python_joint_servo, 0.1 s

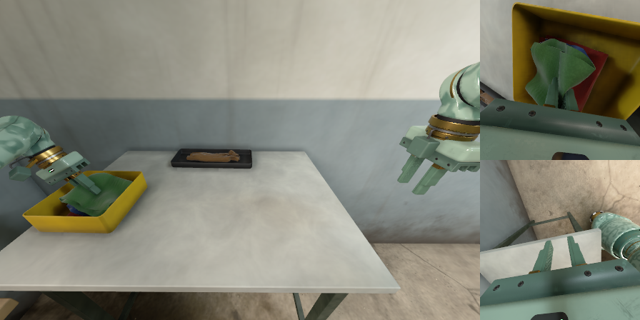R joints 129 66 -94 95 151 -135 -10, 513 -400 1003, 1 -1 -100, -100 0 -1, 29. L joints 96 54 -63 50 146 -129 44, 597 455 900, -1 -43 -90, 0 90 -43, 8. Torso joints 189. Base. Head 0 32. Camera 226 0 1244, 85 0 -52, 0 -100 0
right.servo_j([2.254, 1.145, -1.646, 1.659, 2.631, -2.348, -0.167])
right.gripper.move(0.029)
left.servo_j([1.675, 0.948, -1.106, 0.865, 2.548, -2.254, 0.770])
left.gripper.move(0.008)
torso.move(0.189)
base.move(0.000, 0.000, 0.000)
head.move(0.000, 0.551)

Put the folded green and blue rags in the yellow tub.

left.servo_j([1.670, 0.952, -1.110, 0.880, 2.500, -2.239, 0.761])
left.gripper.move(0.005)
head.move(-0.002, 0.551)
